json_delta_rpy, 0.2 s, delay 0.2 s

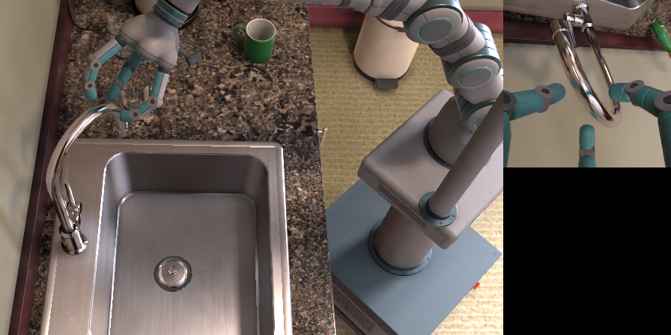R 466 674 1238, -1 77 -64, -60 51 62, 62, tips 0 -41 179, 35 21 179, -35 20 179. Camera -185 1059 2274, 31 -40 -86, -70 -71 7

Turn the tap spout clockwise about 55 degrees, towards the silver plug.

{"arm": {"position": {"x": 0.0, "y": 0.9, "z": -0.6}, "grip": 0.16, "thumb": {"thumb_x": 0.0, "thumb_y": 2.7, "thumb_z": -0.4}, "index": {"index_x": -2.6, "index_y": -1.9, "index_z": -0.9}, "middle": {"middle_x": 3.1, "middle_y": -0.9, "middle_z": -0.9}}}
